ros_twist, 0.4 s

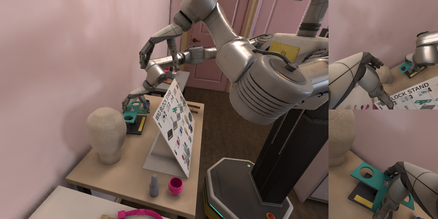R 772 52 101, 0 9 -100, 100 2 0, 104, tips 8 -16 130, 25 113 135, 7 112 135, -11 113 131. L 628 192 399, 0 0 -100, -100 0 0, 104, tips 9 10 133, 25 -112 135, 7 -113 135, -11 -113 131. Base. Camera 556 786 558, 7 -86 -50, -99 -11 5

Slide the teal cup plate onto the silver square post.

right_twist: {linear: {x: 0.000, y: 0.000, z: 0.000}, angular: {x: 0.00, y: 0.00, z: 0.00}}
right_gripper: {position: 0.104}
right_thumb: {thumb_x: 0.008, thumb_y: -0.064, thumb_z: -0.007}
right_index: {index_x: 0.005, index_y: 0.063, index_z: -0.010}
right_middle: {middle_x: 0.001, middle_y: 0.029, middle_z: -0.002}
right_ring: {ring_x: 0.000, ring_y: 0.018, ring_z: -0.004}
left_twist: {linear: {x: 0.000, y: 0.015, z: 0.015}, angular: {x: 0.00, y: 0.00, z: 0.00}}
left_gripper: {position: 0.091}
left_thumb: {thumb_x: 0.003, thumb_y: -0.022, thumb_z: 0.000}
left_index: {index_x: 0.000, index_y: 0.023, index_z: 0.001}
left_middle: {middle_x: 0.000, middle_y: 0.021, middle_z: 0.000}
left_ring: {ring_x: 0.000, ring_y: 0.021, ring_z: 0.000}
cmd_vel: {linear: {x: 0.000, y: 0.000}, angular: {z: 0.000}}
